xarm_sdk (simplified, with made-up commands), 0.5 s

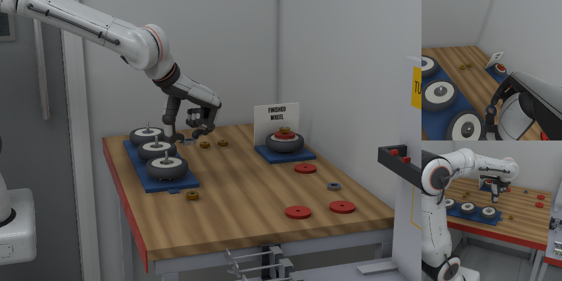R 566 -55 99, -3 11 -99, 94 35 1, 13, tips 25 41 155, 25 87 157, 9 64 89, -14 60 79, -31 59 72. Base. Camera 220 -1579 590, 24 92 -30, 97 -26 -2
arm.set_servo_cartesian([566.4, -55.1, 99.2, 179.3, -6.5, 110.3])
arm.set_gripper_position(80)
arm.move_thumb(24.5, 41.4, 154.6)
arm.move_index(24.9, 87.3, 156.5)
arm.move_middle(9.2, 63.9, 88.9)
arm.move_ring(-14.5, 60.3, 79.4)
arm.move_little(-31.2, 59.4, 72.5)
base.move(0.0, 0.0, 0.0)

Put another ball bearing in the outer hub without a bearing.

arm.set_servo_cartesian([518.0, -49.6, 91.0, 180.1, -6.7, 108.6])
arm.set_gripper_position(0)
arm.move_thumb(25.2, 49.3, 151.6)
arm.move_index(26.0, 80.9, 153.8)
arm.move_middle(9.2, 64.0, 88.7)
arm.move_ring(-14.4, 60.2, 79.2)
arm.move_little(-30.6, 59.3, 72.6)
